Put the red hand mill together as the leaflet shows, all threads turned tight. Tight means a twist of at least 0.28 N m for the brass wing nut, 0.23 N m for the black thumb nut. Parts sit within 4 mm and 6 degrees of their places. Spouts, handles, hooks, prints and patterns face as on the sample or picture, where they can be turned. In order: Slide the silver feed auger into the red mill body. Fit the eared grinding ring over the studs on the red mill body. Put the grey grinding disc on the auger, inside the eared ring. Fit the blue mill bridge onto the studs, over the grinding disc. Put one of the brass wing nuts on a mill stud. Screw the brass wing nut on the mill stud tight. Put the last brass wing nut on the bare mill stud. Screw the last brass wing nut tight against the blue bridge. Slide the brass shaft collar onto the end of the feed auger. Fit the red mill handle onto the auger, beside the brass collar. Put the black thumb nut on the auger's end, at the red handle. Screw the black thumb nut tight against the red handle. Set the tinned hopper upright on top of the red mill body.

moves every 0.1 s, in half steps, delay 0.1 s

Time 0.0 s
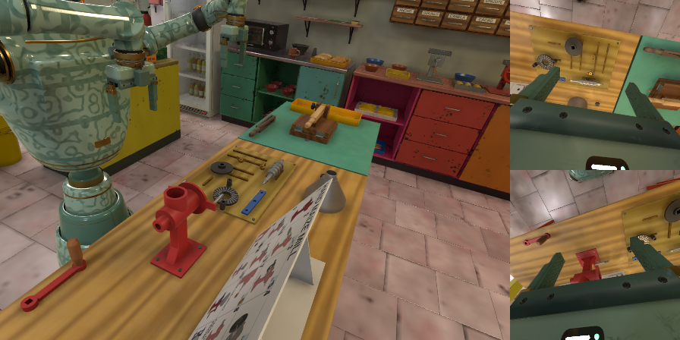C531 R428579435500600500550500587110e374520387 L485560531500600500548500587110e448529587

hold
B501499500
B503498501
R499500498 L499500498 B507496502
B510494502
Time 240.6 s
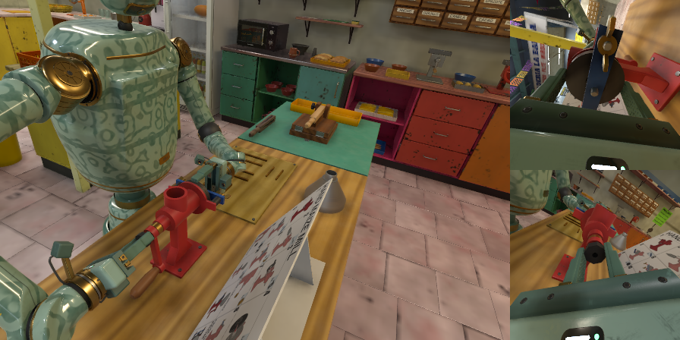C531 R451619365542501591568433470030e382567336 L471621406458500409500600500090e466626523

hold
hold
hold
hold
R500498500490502473500
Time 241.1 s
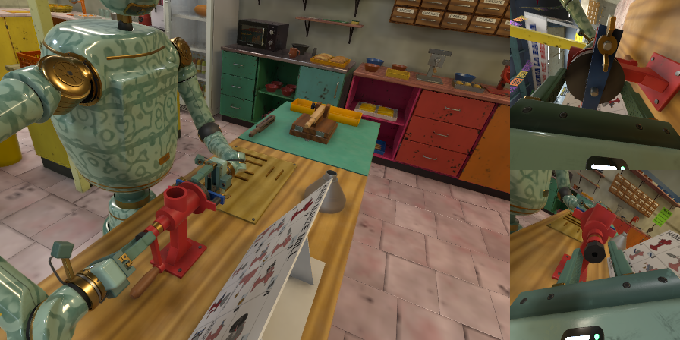C531 R451619365542501591568433470043e382567336 L471621406458500409500600500090e466626523

R501500502472502435500
R501500502460500412500
R500498500458500408500
R500500500457500407500
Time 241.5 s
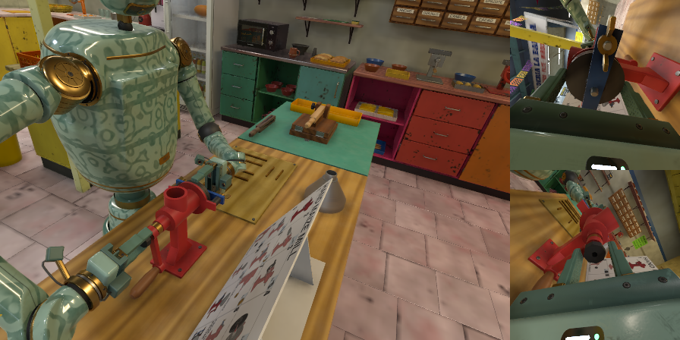C531 R451619365542500591517402492043e382568336 L471621406458500409500600500090e466626523

R500500500457500407500
R500500500457500407500
R500498500457500407500
R498498501457500407500
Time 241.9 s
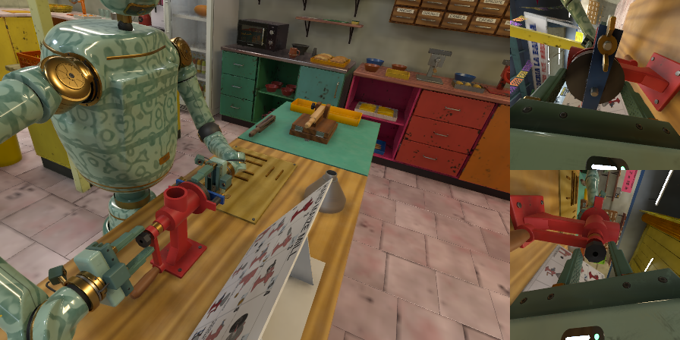C531 R451619365542500591457412520043e382569336 L471621406458500409500600500090e466626523

R498498501456502405500
R500500500457502407500
R500500500458500408500
R500500500457500407500
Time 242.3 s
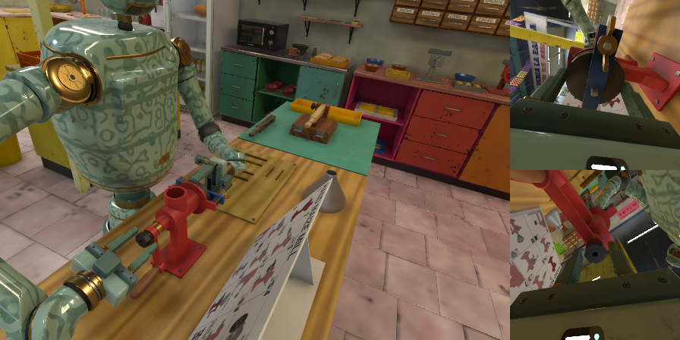C531 R451619365542500591411481541043e381569336 L471621406458500409500600500090e466626523

R500500500457500407500
R499498503457500407500
R499498503456502405500
R500500500457502407500
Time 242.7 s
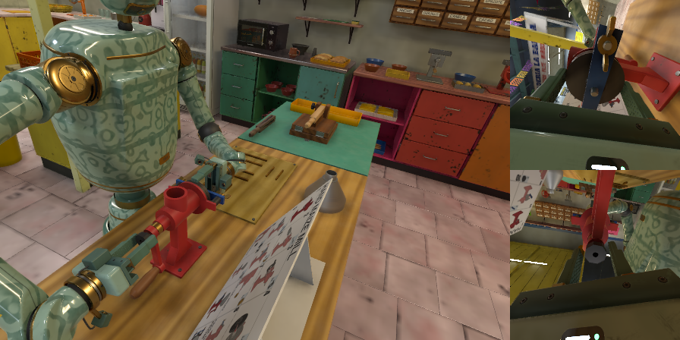C531 R451619365542500591425556535043e381569336 L471621406458500409500600500090e466626523

R500500500457500407500
R500500500457500407500
R498500501458500408500e502494499
R500498500468502432500
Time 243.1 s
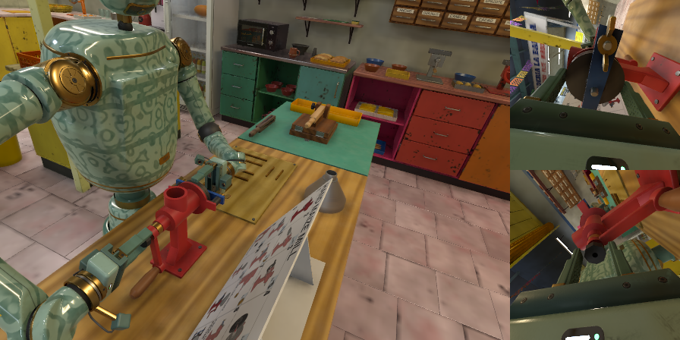C531 R451619365542500591482598508043e381569336 L471621406458500409500600500090e466627523

R500498500485502469500
hold
hold
R500500500501500502460
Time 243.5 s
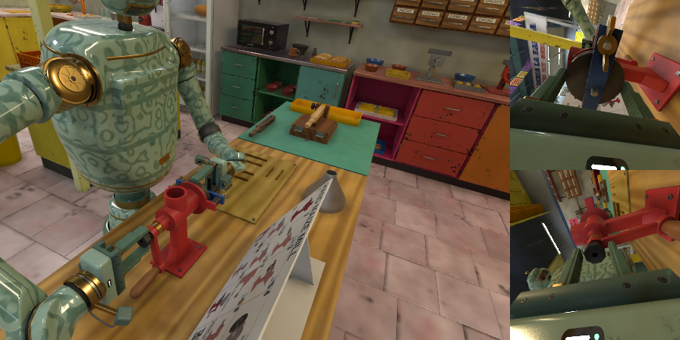C531 R451619365543500590496600502043e381569336 L471621406458500409501600500090e466627523

R500500500500500500460
R500498500500500500465
hold
R500498500504500509500
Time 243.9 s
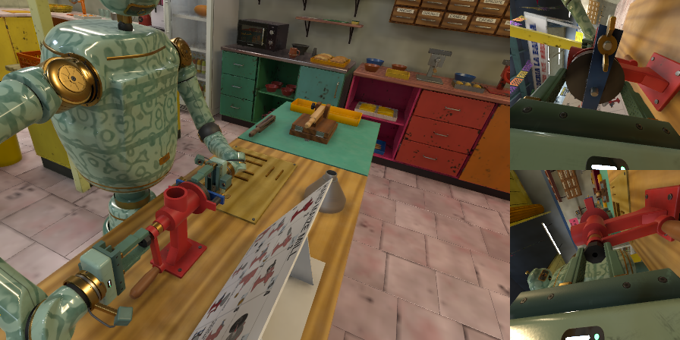C531 R451619365543500590496600502030e381569336 L471621406458500409500600500090e466627523

R500498500521500544500
R500498500537498576500
R500498500542498592500
R500498500543500593500
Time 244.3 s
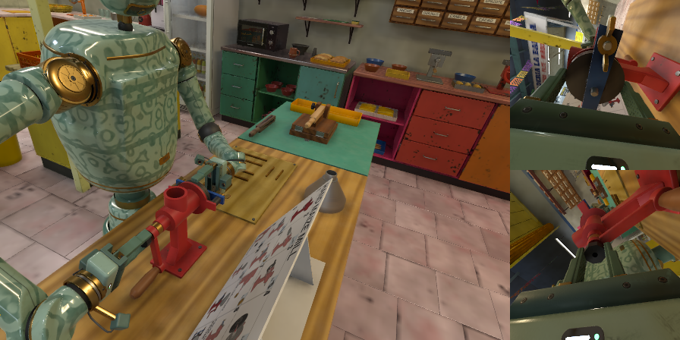C531 R451619365543501591450583523030e381569336 L471621406458500409500600500090e466627523

R500498500545500592500
R500498500546498594500
R500498500545498592500
R501498502545500592500
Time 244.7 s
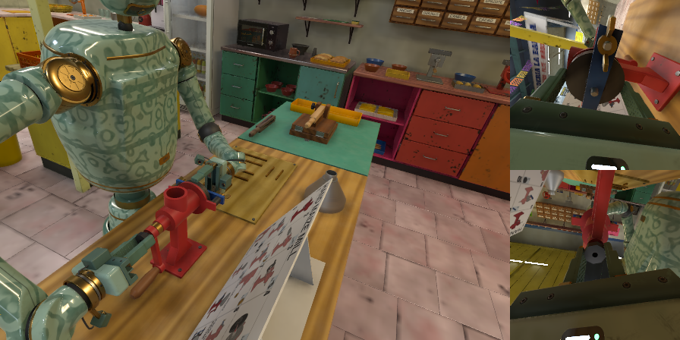C531 R451619365542501591413529540030e381569336 L471621406458500409501600500090e466627523

R501498502545500592500
R501498502546500594500
R501498502545500592500
R501498502545500592500
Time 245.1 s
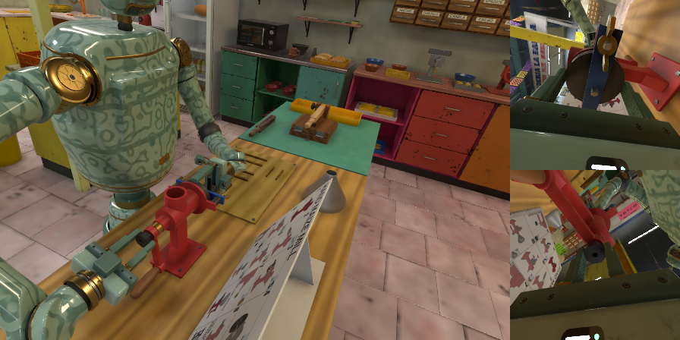C531 R451619365542501591425445536030e381568336 L471621406458500409500600500090e466627523

R501498502545500592500
R501498502545500592500
R501498502546500594500
R501498502546500594500
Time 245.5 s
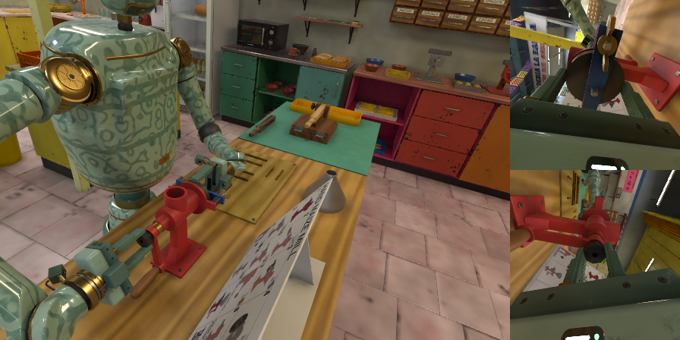C531 R451619365542501591473405514030e381568336 L471621406458500409500600500090e466627523

R503498501545500592500
R503498501545500592500
R503498501546500594500
R501500502541500586500
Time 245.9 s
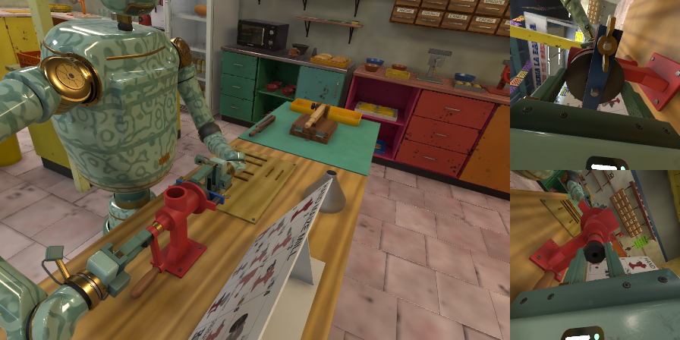C531 R451619365542501591551417478030e382568336 L471621406458500409501600500090e466627523

R501500502524500549500
hold
hold
R501500502502500499513
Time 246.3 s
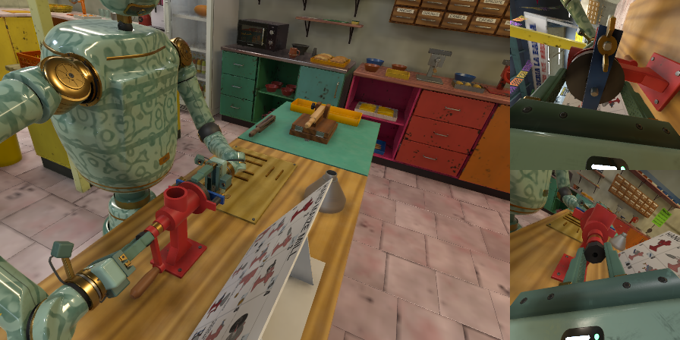C531 R451619365542501591567432470030e382568336 L471621406458500409501600500090e466627523

hold
hold
hold
hold
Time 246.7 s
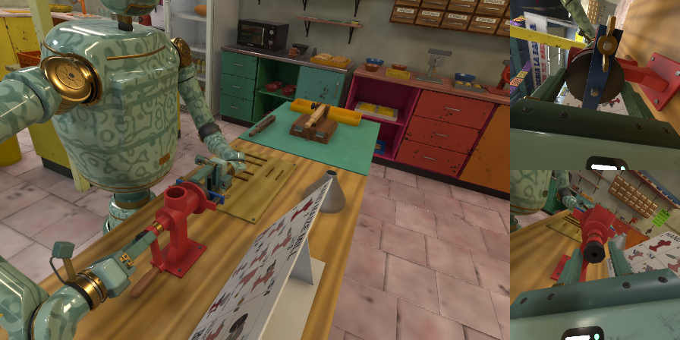C531 R452619365542500591567432469043e382568336 L471621406458500409500600500090e466627523

R500498500489502476500
R500498500472502437500
R500500500458500413500
R500500500457500407500
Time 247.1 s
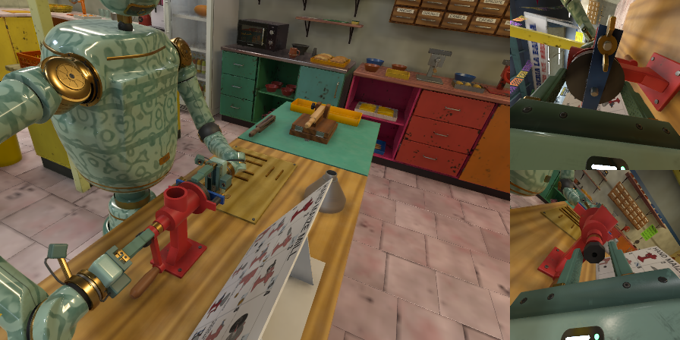C531 R452619365542500591534407484043e382568336 L471621406458500409500600500090e466627523

R498500501457500407500
R500498500457500407500
R500500500457500407500e504496500
R500500500457500407500
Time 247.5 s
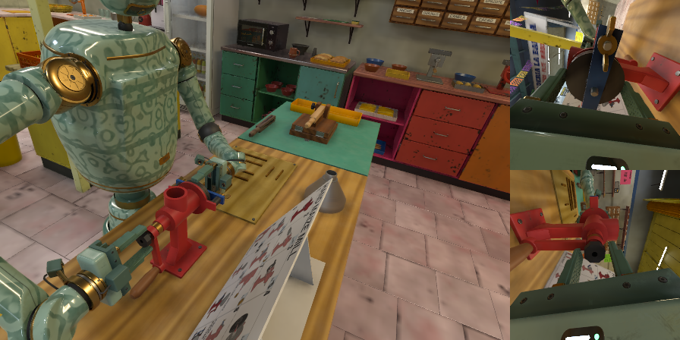C531 R452619365542500591465407516043e382569336 L471621406458500409500600500090e466626523

R500498500456500405500
R498500501457500407500
R500500500457502407500
R500500500457502407500
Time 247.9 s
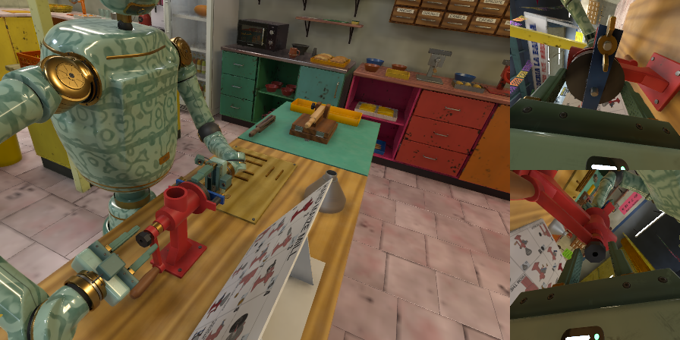C531 R452619365542500591416463539043e382569336 L471621406458500409500600500090e466626523

R498498501458500408500
R498498501457500407500
R501500502456500405500
R500500500457500407500
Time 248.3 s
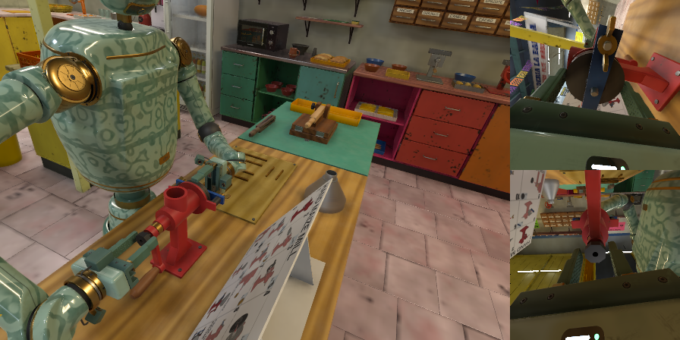C531 R452619365542500591416539539043e381569336 L471621406458500409500600500090e466626523

R500500500458502408500
R498500501457502407500
R498498501456500405500
R500498500458500408500
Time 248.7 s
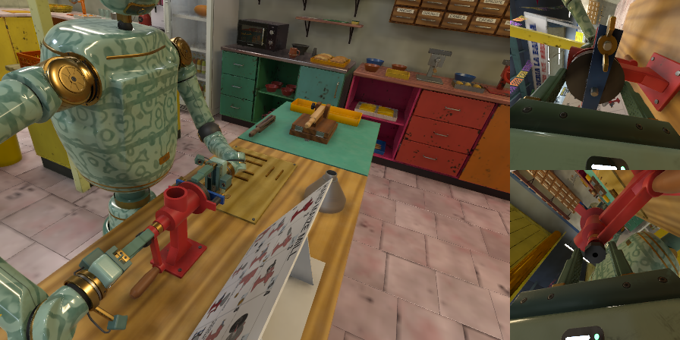C531 R451619365542500591466593516043e381569336 L471621406458500409500600500090e466626523

R500500500458502408500
R500500500457502407500
R500498500457500407500
R501500502457500407500e502496499
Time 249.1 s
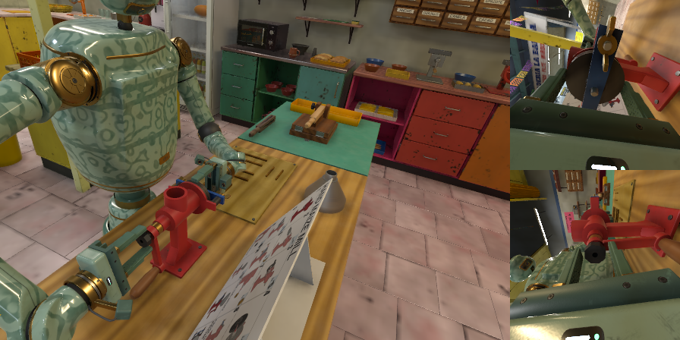C531 R452619365542500591527596487043e380570336 L471621406458500409500600500090e466626523

R499500503467500431500
R500498500485500469500
hold
hold
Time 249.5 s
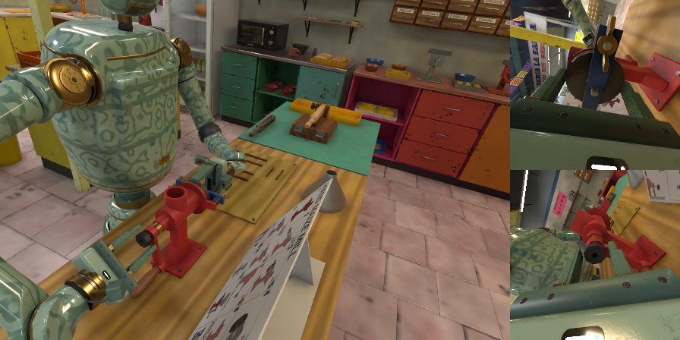C531 R452619365542500591561574471043e381569336 L471621406458500409501600500090e466627523

R500500500501500502460
R500500500500500500460
R498500501500500500460
R500500500500500500490
R500500500504500509490
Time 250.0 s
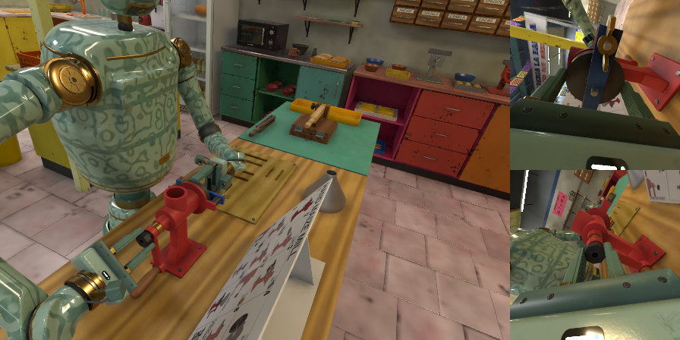C531 R452619365542500591561574471030e381569336 L471621406458500409501600500090e466627523

R500500500521500544490
R500500500535500577500
R498500501541500590500
R498500501543500593500
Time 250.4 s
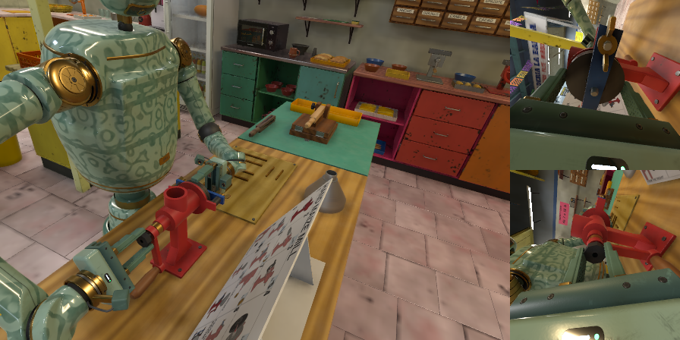C531 R452619365542500591535592483030e381569336 L471621406458500409500600500090e466627523

R500500500543498593500
R500498500544498595500
R498498501545498592500
R498498501545500592500
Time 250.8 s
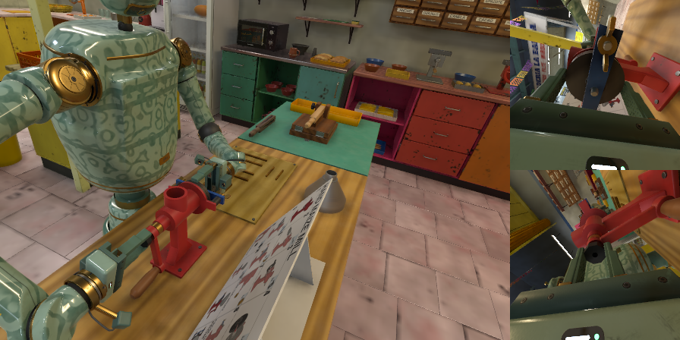C531 R452619365543501590457588519030e381569336 L471621406458500409500600500090e466627523

R499498503545500592500
R501498502545498592500
R501498502545498592500
R501498502545500592500
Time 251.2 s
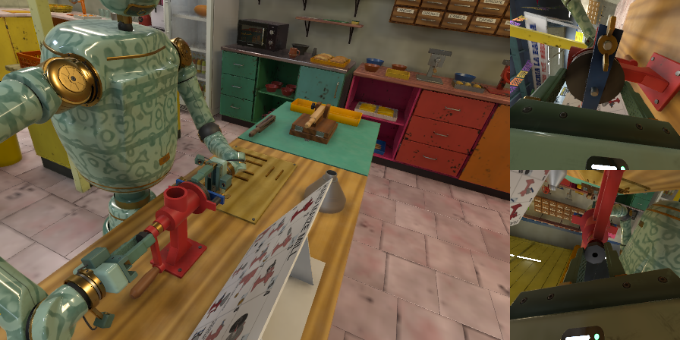C531 R452619365542501591413529540030e381569336 L471621406458500409500600500090e466627523

R501498502545500592500
R501498502545500592500
R501498502545500592500
R501498502545500592500
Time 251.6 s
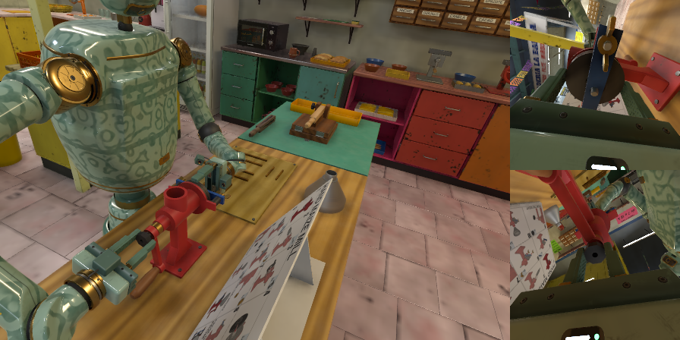C531 R451619365542501591420453538030e381568336 L471621406458500409500600500090e466627523

R501498502545502592500
R503498501545502592500
R503498501546502594500
R503498501546502594500
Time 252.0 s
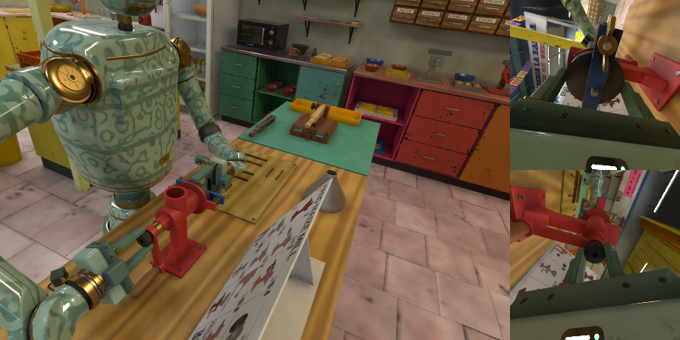C531 R451619365542501591474404513030e381568336 L471621406458500409501600500090e466627523

R503498501545502592500
R503498501544502591500
R503498501542502592500
R503500501541502586500
